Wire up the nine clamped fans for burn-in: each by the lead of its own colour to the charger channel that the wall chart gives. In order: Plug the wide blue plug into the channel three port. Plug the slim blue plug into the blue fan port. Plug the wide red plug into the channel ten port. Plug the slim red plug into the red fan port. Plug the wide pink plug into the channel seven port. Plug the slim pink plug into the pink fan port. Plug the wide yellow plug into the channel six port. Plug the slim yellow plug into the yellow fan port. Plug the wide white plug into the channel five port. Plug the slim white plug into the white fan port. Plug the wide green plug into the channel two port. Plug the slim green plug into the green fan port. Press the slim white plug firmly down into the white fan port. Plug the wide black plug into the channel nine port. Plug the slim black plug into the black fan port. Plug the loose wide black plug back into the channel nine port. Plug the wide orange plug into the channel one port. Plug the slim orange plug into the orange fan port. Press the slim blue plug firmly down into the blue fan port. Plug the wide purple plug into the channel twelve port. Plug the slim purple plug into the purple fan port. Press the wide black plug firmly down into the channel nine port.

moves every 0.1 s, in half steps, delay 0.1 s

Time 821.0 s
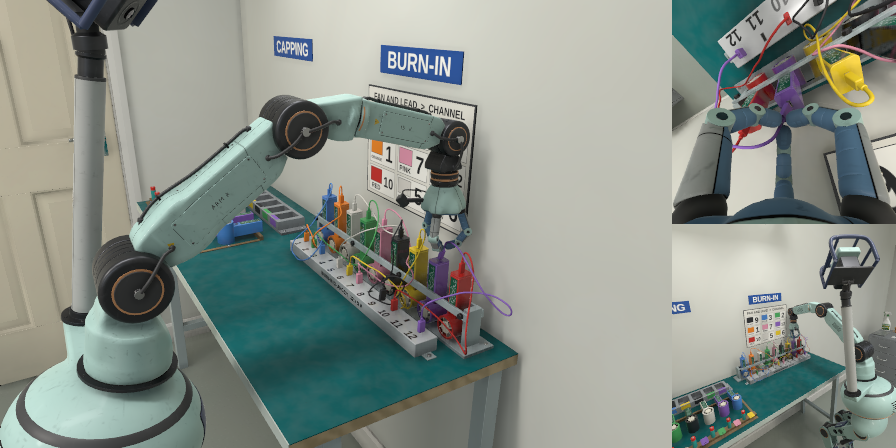C521 R556620524503600496551502586007t500489633i509505633m489506633e479544486

Rt500505500i496497500m505498500
R498502504t500500499i496497500m501500500
R497504508t500499499i495497500
R497506508i495497499
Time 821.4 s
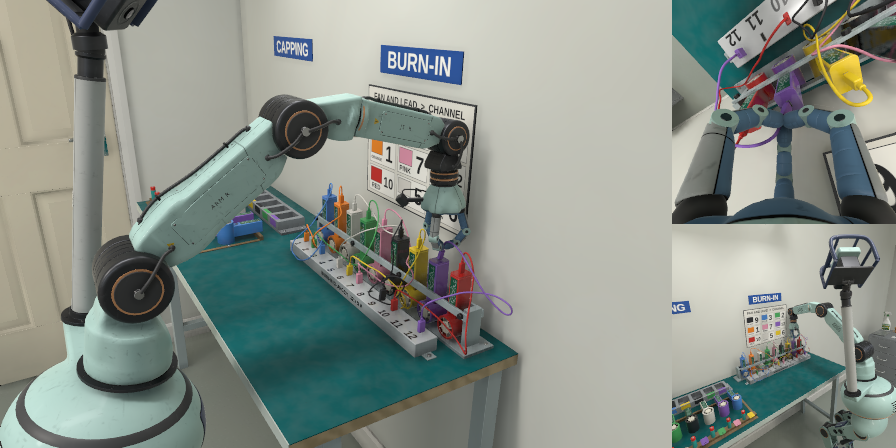C521 R556620525503600496551502586002t500491633i506503633m491506634e479544486

R497508506t500501499i498499499m501499499
R497510503t500507495i492496492m509494493
R499512501t500513491i485492485m516490487
R500514500t500517488i481489480m521488481
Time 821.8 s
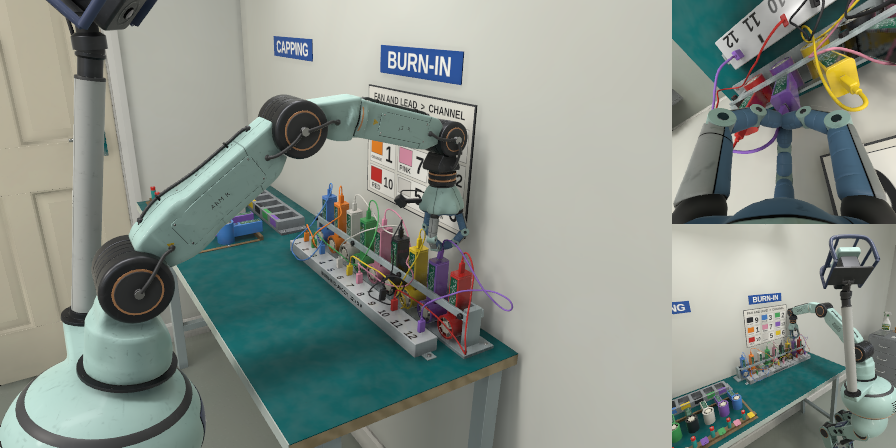C521 R556620525503600496551502586001t500490633i504502633m491506633e478544487

R501516499
Rt500516488
R501516501
hold
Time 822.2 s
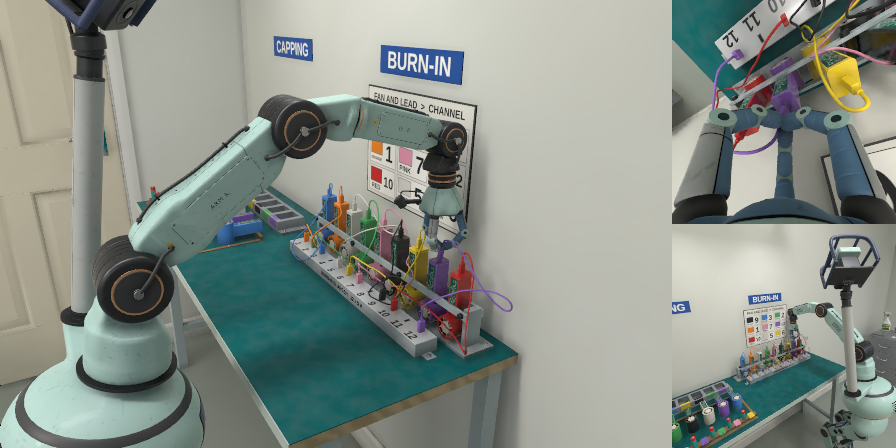C521 R556621525503600497551501586000t500490632i503502632m491507633e478544487

hold
R501516499
R503518497
hold
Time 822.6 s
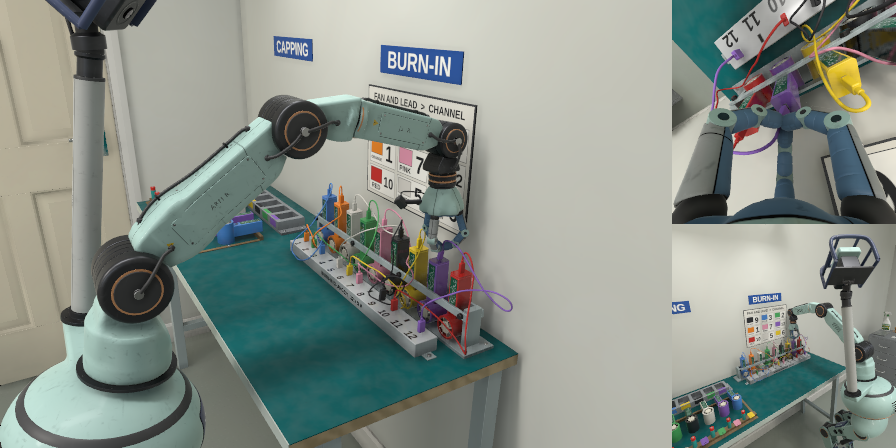C521 R556621525503600497551501586000t500490632i503502632m491507633e479544487

hold
hold
R500512500
R500512503
